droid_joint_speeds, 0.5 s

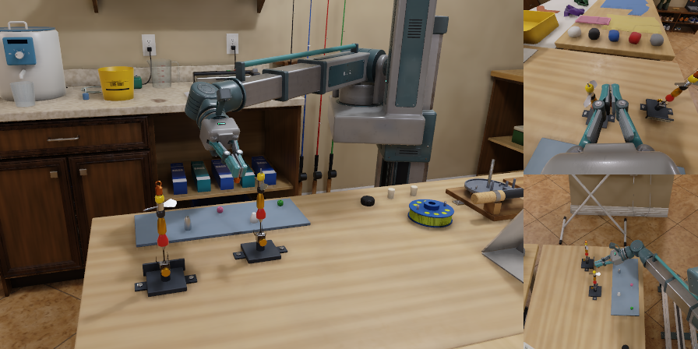R joints -55 89 154 139 65 -67 96, 377 798 189, -46 79 -40, 85 52 5, 1. Torso joints 663. Base. Camera 263 1637 496, 7 -93 -35, -100 -8 1

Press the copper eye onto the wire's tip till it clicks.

[-0.04, -0.11, -0.034, -0.033, 0.75, 0.16, -0.32, 1.00, 0.000, 0.000, 0.000, 0.000]
